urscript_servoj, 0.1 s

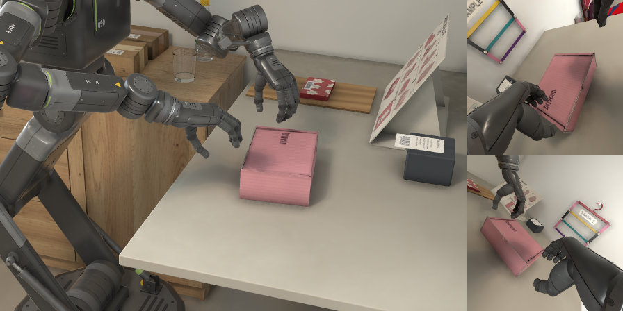R joints 71 78 -97 129 11 -24 68, 419 -214 986, 36 22 -90, 77 47 43, 50, tips 15 14 124, 21 79 125, 4 79 125, -13 80 121, -27 82 109. L joints 47 22 -49 107 36 -86 28, 471 40 967, -3 2 -100, -88 48 4, 54, tips 15 -13 125, 21 -81 125, 4 -81 125, -12 -82 122, -27 -84 109. Torso joints 362. Base. Camera 821 -1547 1680, -24 86 -46, 96 28 4
servoj([1.2377, 1.3669, -1.6854, 2.2598, 0.1947, -0.4189, 1.1828]) # right
rq_move(122) # right
set_thumb([0.015, 0.014, 0.124]) # right
set_index([0.021, 0.079, 0.125]) # right
set_middle([0.004, 0.079, 0.125]) # right
set_ring([-0.013, 0.080, 0.121]) # right
set_little([-0.027, 0.082, 0.109]) # right
servoj([0.8125, 0.3907, -0.8524, 1.8696, 0.6282, -1.5084, 0.4940]) # left
rq_move(113) # left
set_thumb([0.015, -0.013, 0.125]) # left
set_index([0.021, -0.081, 0.125]) # left
set_middle([0.004, -0.081, 0.125]) # left
set_ring([-0.012, -0.082, 0.122]) # left
set_little([-0.027, -0.084, 0.109]) # left
set_torso([0.362])
set_base([0.000, 0.000, 0.0000])

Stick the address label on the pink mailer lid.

rq_move(121) # right
servoj([0.8126, 0.3897, -0.8529, 1.8677, 0.6276, -1.5067, 0.4933]) # left
rq_move(105) # left
set_thumb([0.015, -0.009, 0.125]) # left
set_index([0.021, -0.085, 0.127]) # left
set_middle([0.004, -0.083, 0.126]) # left
set_ring([-0.012, -0.079, 0.121]) # left
set_little([-0.027, -0.083, 0.109]) # left
